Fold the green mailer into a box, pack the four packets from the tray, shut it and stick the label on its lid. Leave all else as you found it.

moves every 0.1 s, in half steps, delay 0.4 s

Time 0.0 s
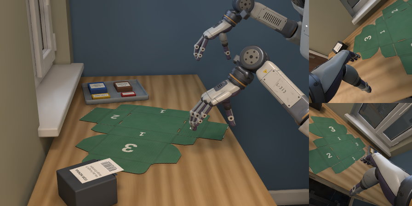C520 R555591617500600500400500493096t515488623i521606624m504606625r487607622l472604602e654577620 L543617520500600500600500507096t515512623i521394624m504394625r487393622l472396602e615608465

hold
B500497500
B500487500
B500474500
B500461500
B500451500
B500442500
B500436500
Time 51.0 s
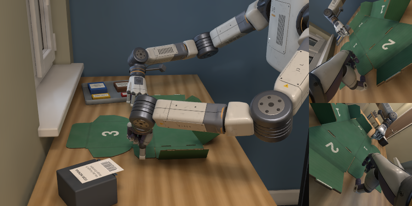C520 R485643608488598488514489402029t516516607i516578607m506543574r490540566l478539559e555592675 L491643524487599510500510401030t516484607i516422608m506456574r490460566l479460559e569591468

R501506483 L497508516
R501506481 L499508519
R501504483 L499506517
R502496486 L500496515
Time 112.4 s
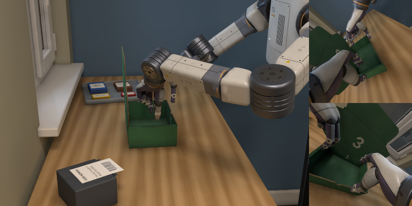C520 R502617583480598499402480504088t515496625i524598626m507599625r490540566l479539560e552599661 L500615538501600509523508403034t515478624i524429626m506429625r490460565l479461558e566572459

R489516515500506500500 L502478449521464487500
R496528505 L502478449521464487500
R500536500 L502478453521464487500
R502538501 L503478458520468489500
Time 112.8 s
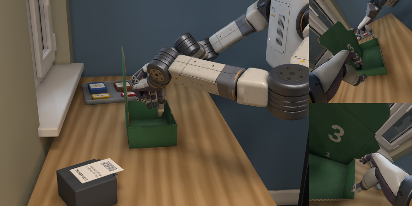C520 R493618598482598503404481519088t515496625i524598626m507598625r490540566l479539560e554597668 L501609530506597523547518413034t515478624i524429626m506429625r490460566l478461559e574570452

R502534501 L500486474512478492500
R502534501
L493504501
hold
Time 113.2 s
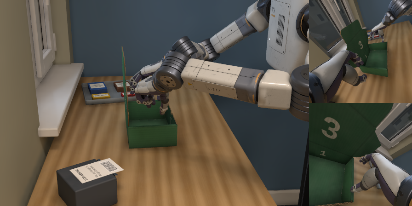C520 R492621600481598503404481522089t515495624i524598626m507598625r490540566l479539560e555598668 L501604521507592538568524430034t515478624i524429626m506429625r490460566l478461559e584568446

Rt501499500
R503520503 L498496495505494498500
R503504503e500496506 L496488483512480492500
R501484503t501498499 L495480476518470488500
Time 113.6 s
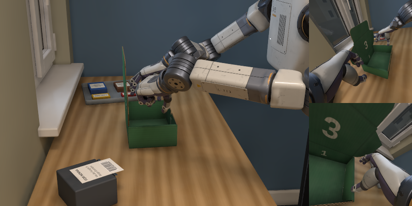C520 R492622599483599502404483522087t514496625i524598626m507598625r490540566l479539560e555598668 L502602518506590544575525439034t515478624i524429626m506429625r490460566l478461559e588567444

R500468500 L496476474521464487500
R502458510503496503500 L497474477521464487500
R505466530506488500500 L494476478521464487500
R503472555512482498500 L487476479521464487500
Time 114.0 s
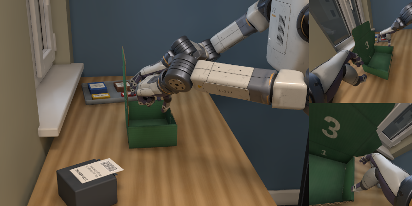C520 R492622600484599503404484522086t515497625i524598626m507598625r490540566l479539560e555598668 L501601517506588547578525443034t515478624i524429626m506429625r490460566l478461559e589566443

R500476572515474495500t500501500 L484478482521464487500e517478492
R498478577516472494500 L479478483520466489500e514480493
R496484581516474494500 L479478483520466489500e509482495
R491492587513478495500 L477478482521466487500
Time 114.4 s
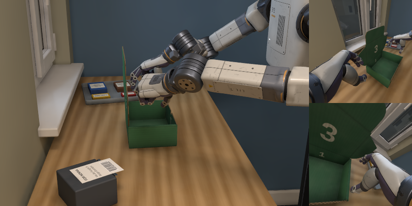C520 R493616601483598504404482520089t515495624i524598626m507598625r490540566l479539560e554595671 L500596513501582558590524464034t515478624i524429626m506429625r490460566l478461559e595563440

R479496602510482496500 L475478483521464487500
R465502613508486497500e552448572 L471480486521464487500
R451506616508488497500e546450561 L470478489521464487500
R440508611507488499500 L469480491521466487500
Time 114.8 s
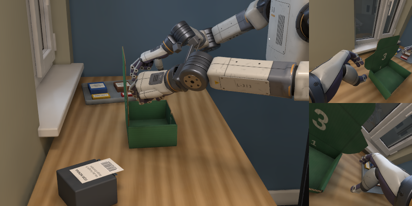C520 R493611617485598512401485500088t515496624i524598626m507598625r490540566l479539560e559587685 L496591509492572569598518493034t515478624i524429626m506429625r490460566l478461559e598560439

R429512602507490499500 L471482492518468488500
R419516594505490498500 L476488494515476491500
R411520586505490498500 L488492497509486495500
R407524582505490498500
